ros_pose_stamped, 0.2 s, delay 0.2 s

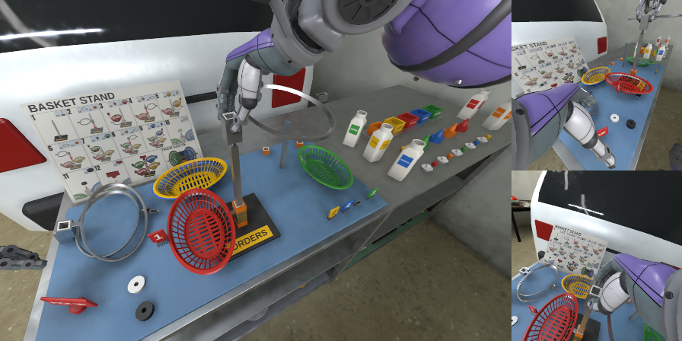R 468 -33 1118, -2 35 -94, 96 26 8, 22, tips 15 29 124, 24 66 125, 6 65 125, -10 43 56. L 315 331 948, -17 -47 -87, -94 35 0, 96, tips 15 12 123, 21 -106 124, 4 -106 125, -13 -107 122. Base. Head -11 44. Camera 180 -16 1274, 71 -14 -69, -19 -98 0
right_pose: {position: {x: 0.4677, y: -0.0330, z: 1.1176}, orientation: {x: -0.593, y: -0.786, z: -0.135, w: 0.112}}
right_gripper: {position: 0.0216}
right_thumb: {thumb_x: 0.0153, thumb_y: 0.0287, thumb_z: 0.1244}
right_index: {index_x: 0.0242, index_y: 0.0655, index_z: 0.1251}
right_middle: {middle_x: 0.0063, middle_y: 0.0651, middle_z: 0.1255}
right_ring: {ring_x: -0.0099, ring_y: 0.0428, ring_z: 0.0557}
left_pose: {position: {x: 0.3147, y: 0.3306, z: 0.9483}, orientation: {x: 0.553, y: -0.793, z: 0.148, w: 0.210}}
left_gripper: {position: 0.0960}
left_thumb: {thumb_x: 0.0151, thumb_y: 0.0120, thumb_z: 0.1231}
left_index: {index_x: 0.0211, index_y: -0.1057, index_z: 0.1242}
left_middle: {middle_x: 0.0040, middle_y: -0.1062, middle_z: 0.1253}
left_ring: {ring_x: -0.0125, ring_y: -0.1069, ring_z: 0.1215}
base: {forward: 0.0000, left: 0.0000, turn_left: 0.000}
head: {pan: -0.195, tilt: 0.760}

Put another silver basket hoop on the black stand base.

right_pose: {position: {x: 0.4677, y: -0.0331, z: 1.0802}, orientation: {x: -0.593, y: -0.786, z: -0.136, w: 0.112}}
right_gripper: {position: 0.0070}
right_thumb: {thumb_x: 0.0171, thumb_y: 0.0516, thumb_z: 0.1164}
right_index: {index_x: 0.0227, index_y: 0.0550, index_z: 0.1219}
right_middle: {middle_x: 0.0059, middle_y: 0.0542, middle_z: 0.1213}
right_ring: {ring_x: -0.0099, ring_y: 0.0425, ring_z: 0.0559}
left_pose: {position: {x: 0.3146, y: 0.3306, z: 0.9484}, orientation: {x: 0.553, y: -0.793, z: 0.148, w: 0.210}}
base: {forward: -0.0001, left: 0.0001, turn_left: 0.000}
